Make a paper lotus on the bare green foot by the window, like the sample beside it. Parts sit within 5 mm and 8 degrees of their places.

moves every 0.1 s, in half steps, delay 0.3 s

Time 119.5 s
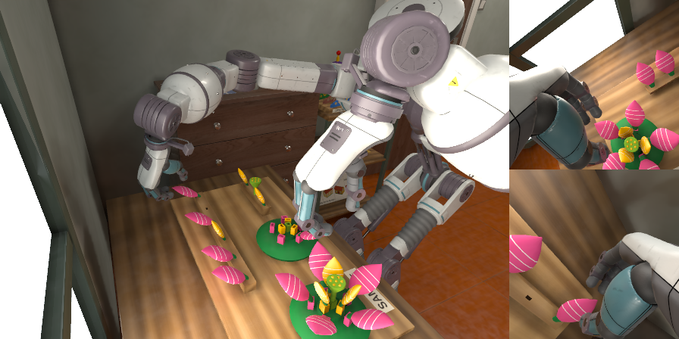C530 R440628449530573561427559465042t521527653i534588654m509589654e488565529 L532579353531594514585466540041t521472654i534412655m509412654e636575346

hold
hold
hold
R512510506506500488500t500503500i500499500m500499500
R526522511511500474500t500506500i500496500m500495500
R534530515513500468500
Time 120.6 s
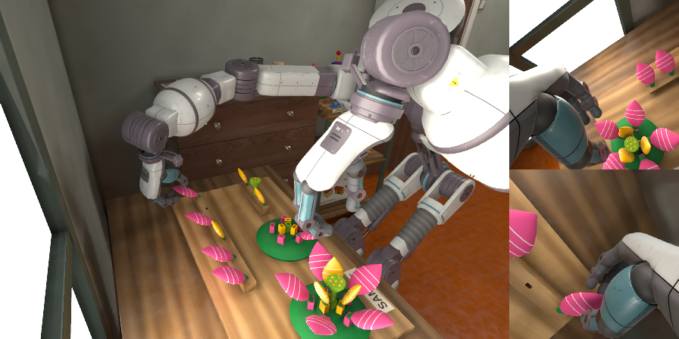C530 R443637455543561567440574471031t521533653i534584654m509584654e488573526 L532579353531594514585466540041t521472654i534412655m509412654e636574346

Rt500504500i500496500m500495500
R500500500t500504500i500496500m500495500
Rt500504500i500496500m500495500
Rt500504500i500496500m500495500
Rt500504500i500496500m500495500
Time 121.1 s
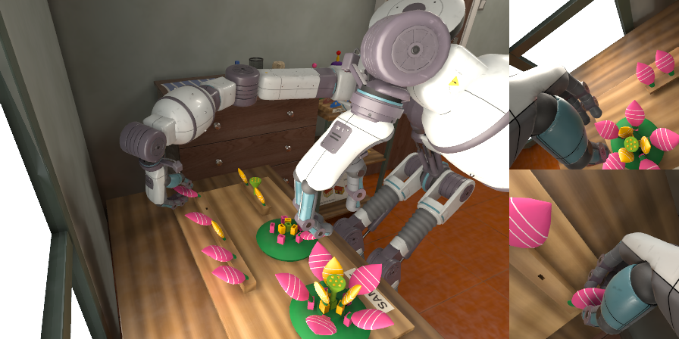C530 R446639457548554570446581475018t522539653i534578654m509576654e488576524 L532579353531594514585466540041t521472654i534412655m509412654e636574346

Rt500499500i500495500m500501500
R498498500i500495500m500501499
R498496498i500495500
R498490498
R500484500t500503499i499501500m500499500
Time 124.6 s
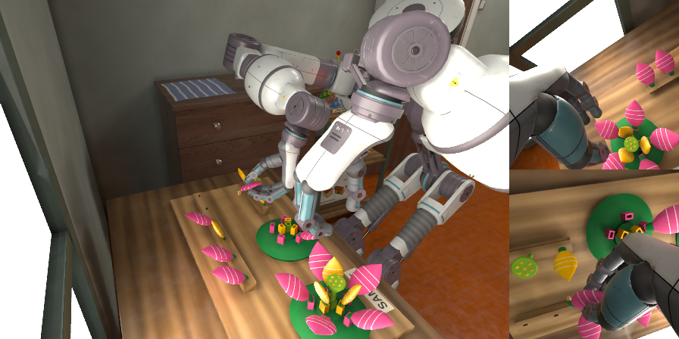C530 R500621438415552506547581465009t521542653i533570655m509572654e488554540 L532579353531594515585466540041t521472654i534412655m509412654e636575346

R576502490500422498500
R584508490500424498500e495518522
R590512490500430500500e494516510
R586522496500452500500e498514488
R572530500500476498500
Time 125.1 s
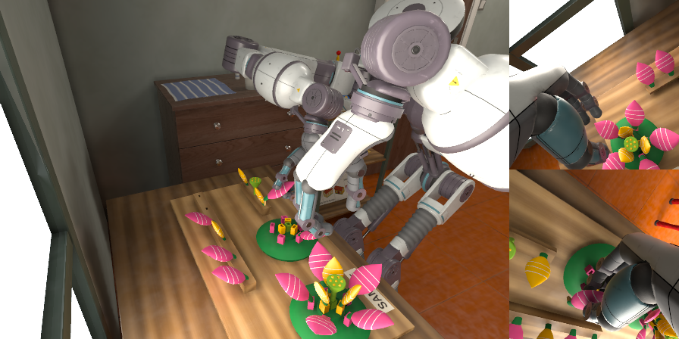C530 R521620433432552449559581505009t521542653i533570655m509572654e486557550 L532579353531594515585466540041t521472654i534412655m509412654e636575346

R546530503
R522528503
R506516504500500500500
hold
hold
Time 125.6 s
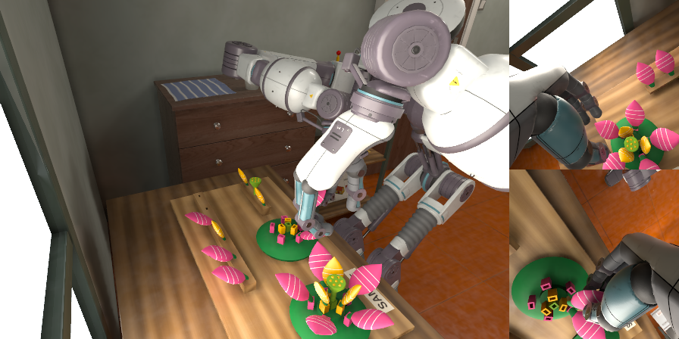C530 R541626431455552428553581525009t521542653i533570655m509572654e486561547 L532579353531594514585466540041t521472654i534412655m509412654e636574346

hold
R500504492504502500500
R500508488506502498500
R502510490
R500508496
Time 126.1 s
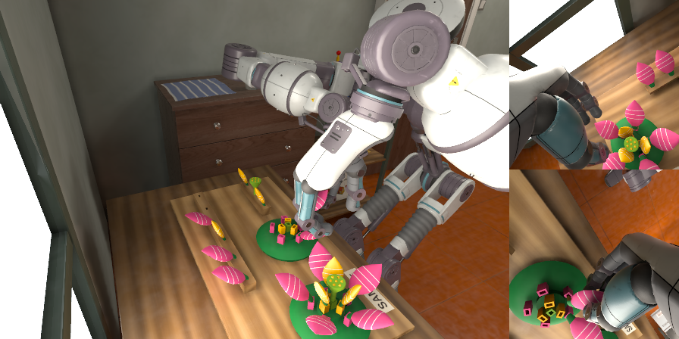C530 R542628432455552428553581525009t521542653i533570655m509572654e486562547 L532579353531594514585466540041t521472654i534412655m509412654e636574346

R500504498
R500504498
R500508498
R498512498502500498500
R498514500
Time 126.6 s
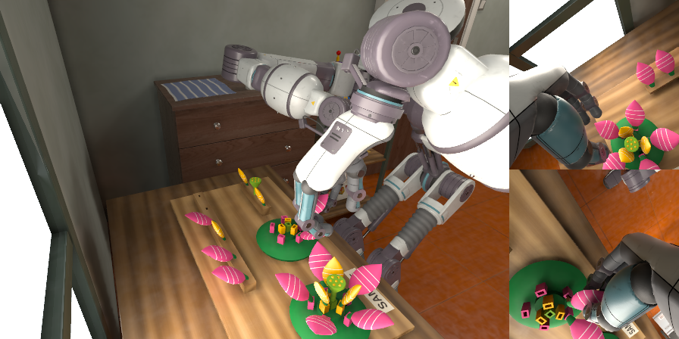C530 R542630430455554429554580527009t521542653i533570654m509572654e486563543 L532579353531594514585466540041t521472654i534412655m509412654e636574346

R498516500
R498514500
R500510500
R500504500
hold
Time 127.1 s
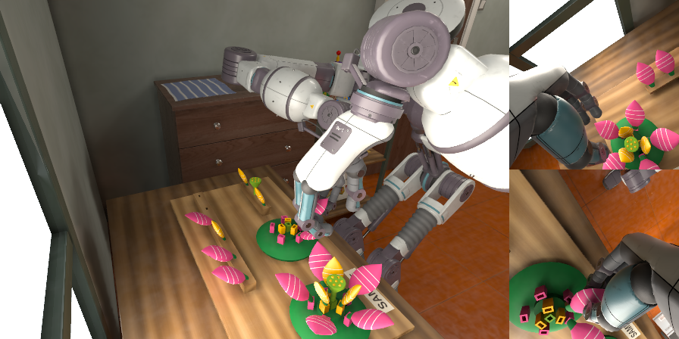C530 R542632430455555430555579528009t521542653i533570654m509572655e485565543 L532579353531594514585466540041t521472654i534412655m509412654e636574346

hold
R500494500
R500488500
R500480500
R500478502e504478502
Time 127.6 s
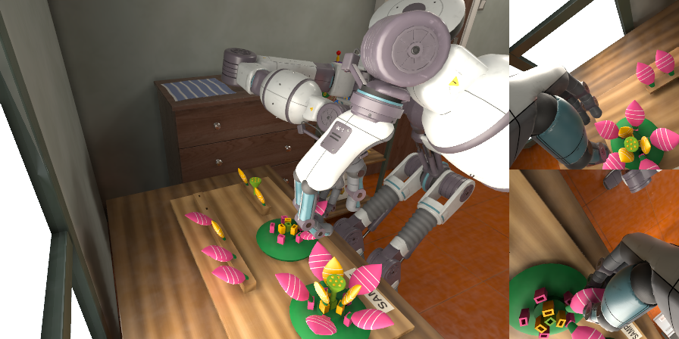C530 R542634430455555430555579528009t521542653i533570654m509572655e485566543 L532579353531594514585466540041t521472654i534412655m509412654e636574346

R502478504
R502482506498500502500
R500488506
hold
hold
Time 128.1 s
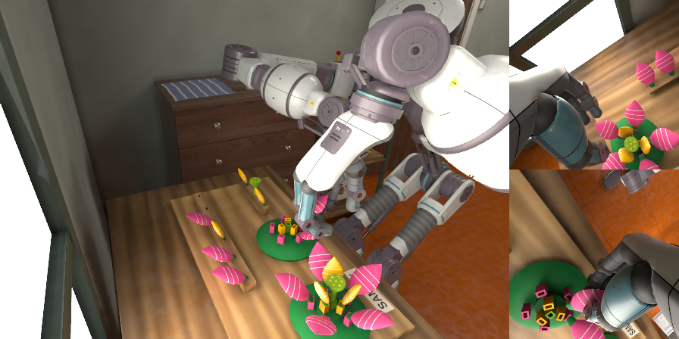C530 R542629430455555430555579528009t521542653i533570654m509572655e486562544 L532579353531594514585466540041t521472654i534412655m509412654e636575346

hold
R502500498504502500500
R502500498506502498500
R502500498508502496500
R500502498510502494500
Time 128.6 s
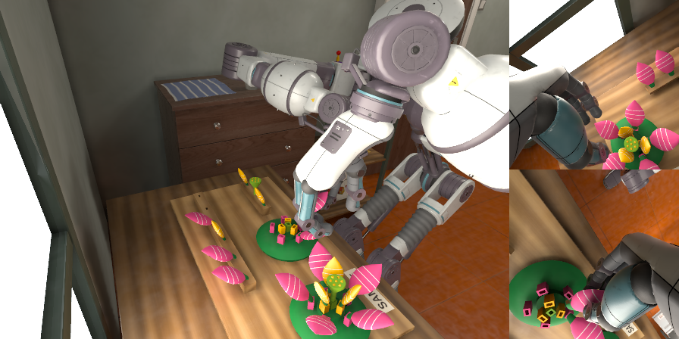C530 R542628431455554429554580527009t521542653i533570654m509572655e486561545 L532579353531594514585466540041t521472654i534412655m509412654e636575346

R500502498510502494500
R500500498508500496500
R500500500504500498500
hold
hold
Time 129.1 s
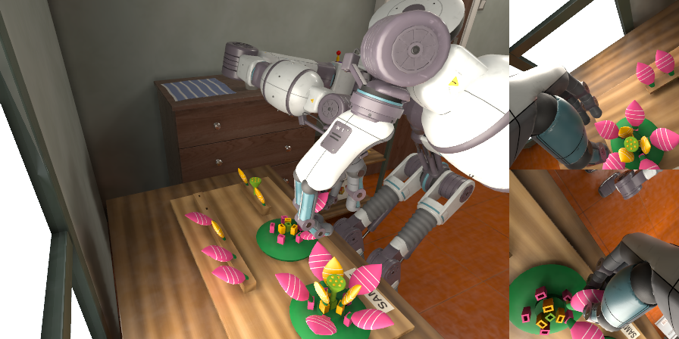C530 R542628431456561434558576532009t521542653i533570654m509572655e486560542 L532579353531594514585466540041t521472654i534412655m509412654e636575346

hold
R500502500498500498500
R500504498
R498506498
R500506498
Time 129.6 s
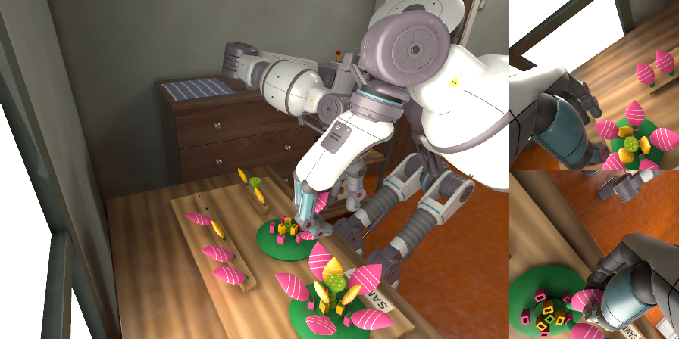C530 R542628431456563435558574533009t521542653i533570654m509572655e486560541 L532579353531594514585466540041t521472654i534412655m509412654e636575346

R500506498
R500506498
R498508498500500498500
R498510500
R498514500500500498500
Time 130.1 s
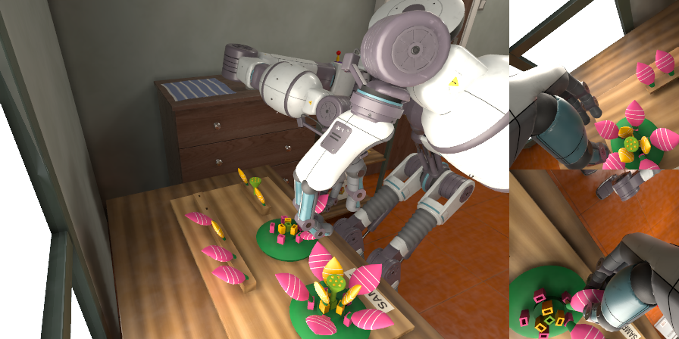C530 R542630430457562435559574532009t521542653i533570654m509572655e486562541 L532579353531594514585466540041t521472654i534412655m509412654e636575346

R498514500
R500512500
R500510500
hold
hold
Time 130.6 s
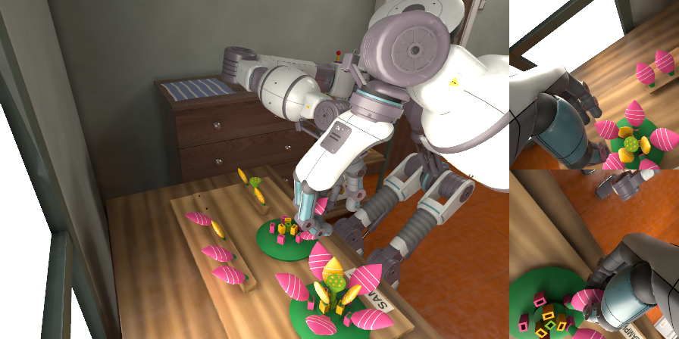C530 R541633430458563435560573532009t521542653i533570654m509572654e486564542 L532579353531594514585466540041t521472654i534412655m509412654e636575346

hold
R502500500t500501500
R504498500t499500500
R506496502t500499500i500501500m500501500
R506494504t500499500
R508492504t500499500i500502500m500502500
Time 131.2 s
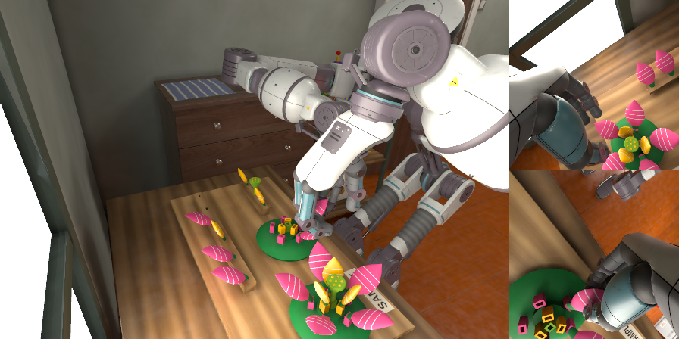C530 R542634430458563435560573532009t521542653i533570654m509572655e486565542 L532579353531594514585466540041t521472654i534412655m509412654e636575346

R512490506t500498500i500503500m500502500
R518488508t500495500i500507500m500506500
R524484509t500492500i500510500m500508500e504480494
R536472515502500498500t501490500i500512500m500510500e508470492
R543460525502504498500t501491500i500511500m500510500
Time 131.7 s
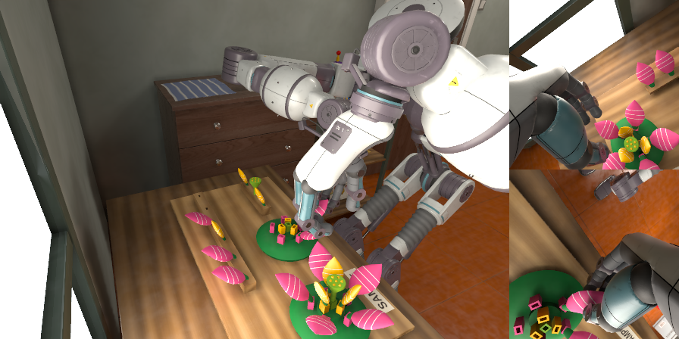C530 R544632431458563435560573532014t521540653i533572654m509574655e486564541 L532579353531594514585466540041t521472654i534412655m509412654e636575346

R523444543504522498500t500495500
R491434556506544498500t500498500
R459440555510562494500e511444536
R439454545510574492500e509452538
R429466536510580490500e507464536
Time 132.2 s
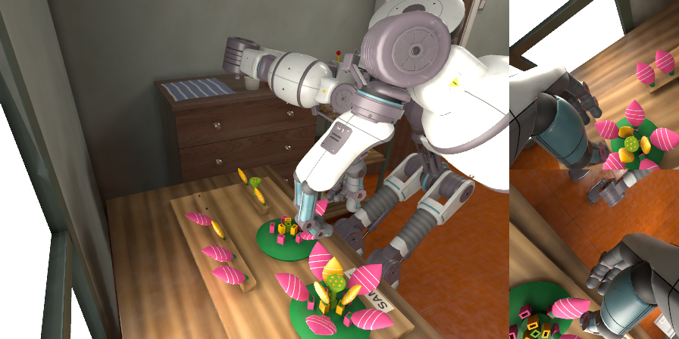C530 R551622439452565440564572527039t521528653i533588654m509588654e488556540 L532579353531594515585466540041t521472654i534412655m509412654e636575346

R425472532510580490500e505474536
R421474530508580490500e503480540
R419474530504580490500e503484544
R417476530502580488500e503488548
R415476530502578488500 L498500502
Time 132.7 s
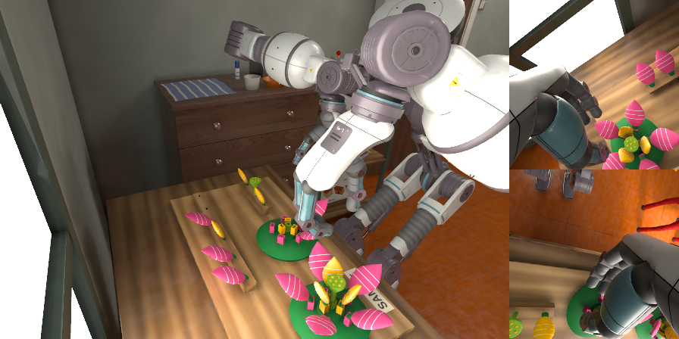C530 R534612452433573486574566486040t521528653i533588654m509588654e489545550 L532579353531594514585466540041t521472654i534412655m509412654e636575346

R413478530500578488500 L488502506500500498500
R411480530498578488500e503498554 L472504515500500496500
R409482532496578488500 L443520529496504490500e444476511
R407480532494578490500 L419536544494508486500e422476518
R405482534492578492500 L401550554490510482500e405468526
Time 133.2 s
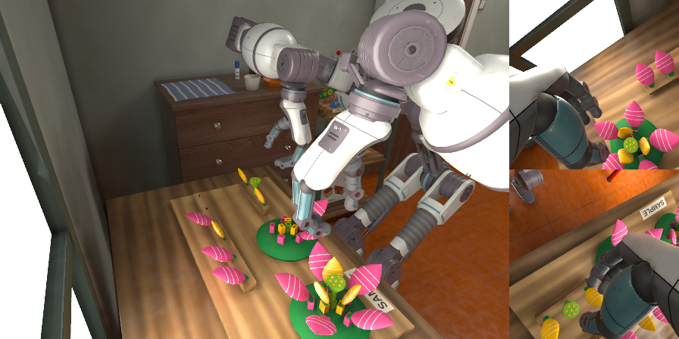C530 R513606462449580531554558439040t521528653i533588654m509588654e490543563 L531579354531594515585466540041t521472654i534412655m509412654e635574346

R403484534490578494500 L393562556490510480500e393476534
R403484536490576494500 L391566559488510480500e385486543
R403484538488576496500 L393570558488510480500e381496551
R401484540488578498500 L395574558488510482500
R399484540486578500500 L397576556488510482500
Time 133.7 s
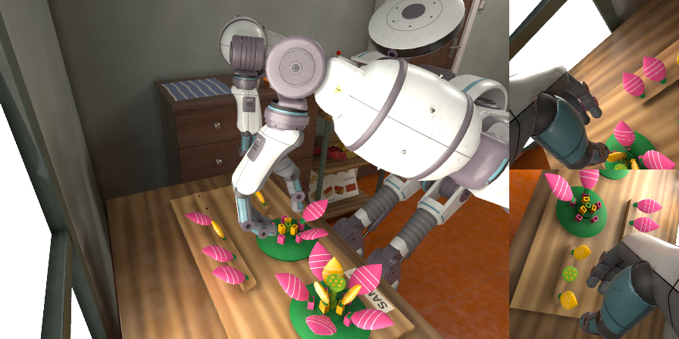C530 R490601471487586549504550414040t521528653i533588654m509588654e491544577 L509590365546589506582456537041t521472654i534412655m509412654e614568351

R397486542486578500500 L401582556488510482500
R395486544486576502500e513502544 L403584554488510484500
R393486546488574504500e513496536 L409588552490510486500e398522580
R395486544490570506500e511496530 L421588546490508488500e414524576
R407490538492556508500 L439580535492506494500
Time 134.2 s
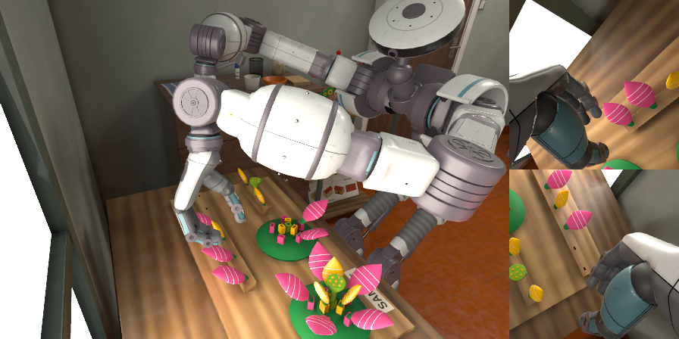C530 R465598481522591536446542427040t521528653i533588654m509588654e493546591 L483609379560579493576445535041t521472654i534412655m509412654e582570367

R423494532496538506500 L459576525496504496500
R444498519498518506500 L480558512
R464502509500506504500 L494540504
R484504504 L502520500
hold
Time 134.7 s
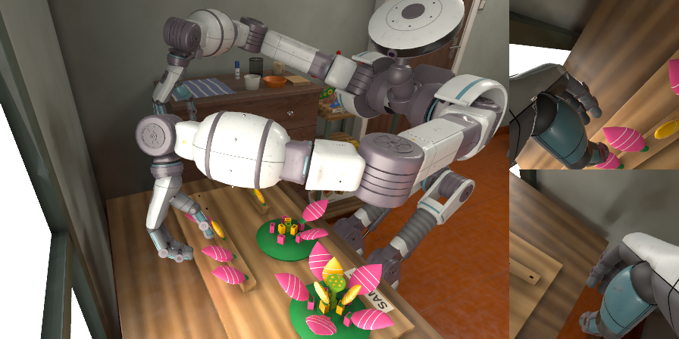C530 R442595491532593515416535459040t521528653i533588654m509588655e496546597 L467629389567573485573441535041t521472654i534412655m509412654e562577385

hold
hold
L514510504506500488500t500496499i500501500m500501500
L528520507511500476500t500493499i500505500m500504500
L536530513515500468500e483514522
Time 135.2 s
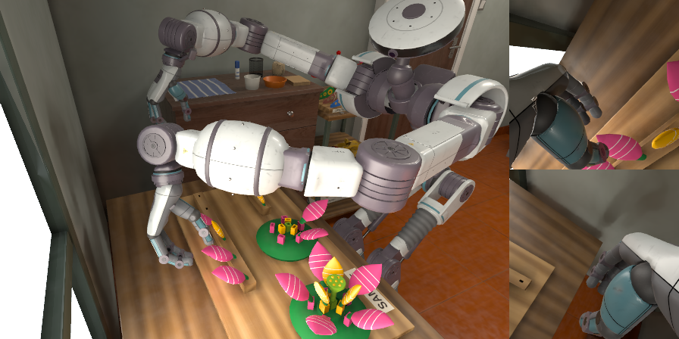C530 R439596492531594515415534460040t521528653i533588654m509588654e495547597 L467633389566573485573441535041t521472654i534412655m509412654e561580386

L536530515515500470500t500496500i500505500m500504500e480506520
L528522515511500476500t500497500i500505500m500504500e484502518
L520514512508500482500i500505500m500504500e490500514
L512508506504500490500t500497500i500505500m500504500e494494508
L506506502502500496500t500497500i500505500m500504500e498492502
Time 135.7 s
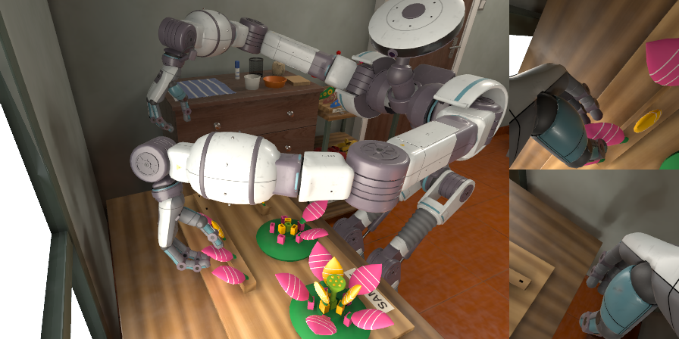C530 R438596492531594515415534460040t521528653i533588654m509588654e495547597 L475638392580559491559424528029t522466653i534417655m509416654e558582389

Lt500497500i500505500m500504500e500492500
Lt500497500i500505500m500504500
Lt499497500i500505500m500504500
Lt499496500i500505500m500504500
Li500505500m500504500
